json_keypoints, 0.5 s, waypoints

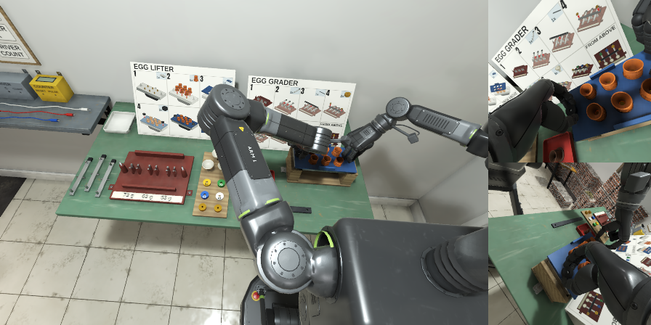R 474 -104 121, 2 0 -100, -44 90 -1, 19, tips 14 30 124, 24 63 125, 6 65 125, -10 40 58, -21 40 53. L 476 95 122, 0 0 -100, -99 -12 0, 18, tips 16 -30 124, 24 -62 125, 6 -64 124, -10 -40 59, -21 -40 53. Base. Camera -103 303 842, 58 0 -81, 6 -100 4
{"right": {"points": [472.2, -103.0, 241.2, 482.7, -120.9, 121.4, 465.5, -86.2, 121.0], "thumb": [14.1, 30.0, 124.1], "index": [24.2, 63.0, 124.9], "middle": [6.3, 64.6, 125.2], "ring": [-9.6, 40.5, 58.3], "little": [-21.3, 40.2, 53.1]}, "left": {"points": [475.8, 94.9, 242.1, 457.0, 92.6, 122.1, 494.7, 97.3, 122.1], "thumb": [16.1, -29.8, 123.9], "index": [23.7, -61.9, 124.8], "middle": [5.6, -63.6, 124.1], "ring": [-9.6, -40.2, 59.3], "little": [-21.1, -40.0, 53.4]}, "base": [0.0, 0.0, 0.000]}

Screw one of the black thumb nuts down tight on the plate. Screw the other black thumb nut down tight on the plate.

{"right": {"points": [473.1, -103.6, 241.0, 469.5, -114.6, 121.0, 478.9, -92.4, 121.1], "thumb": [18.1, 46.1, 119.1], "index": [22.3, 55.2, 122.9], "middle": [5.4, 55.7, 122.2], "ring": [-10.0, 42.8, 55.8], "little": [-21.2, 41.1, 51.4]}, "left": {"points": [475.1, 95.9, 241.1, 465.6, 104.6, 121.2, 483.2, 88.6, 121.0], "thumb": [15.1, -44.8, 118.9], "index": [22.4, -55.3, 122.7], "middle": [5.7, -57.6, 122.2], "ring": [-10.1, -41.6, 56.5], "little": [-21.3, -41.6, 51.2]}}
